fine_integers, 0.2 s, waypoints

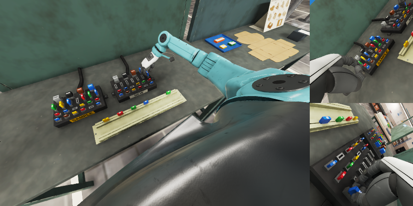R 565 -323 66, 23 0 -97, 14 99 3, 2, tips 16 36 124, 25 54 125, 9 54 124. L 364 303 238, 0 0 -100, -91 42 0, 0, tips 33 -78 95, 29 -110 121, 6 -40 64. Base. Camera 109 -41 528, 43 -33 -84, -61 -80 0
56457,-32295,6564,2030,29063,282,249,1591,3645,12370,2515,5424,12469,925,5364,12445,36364,30326,23763,16898,-26484,11,0,3256,-7816,9467,2865,-10964,12132,565,-3991,6372,0,0,0

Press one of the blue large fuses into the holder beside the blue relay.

56154,-32413,6258,1985,29220,218,0,1637,3996,12269,2402,5284,12425,859,5171,12399,36479,30244,23788,16897,-26482,-8,0,3254,-7843,9473,2857,-10872,12131,548,-4033,6402,-3,-2,-1
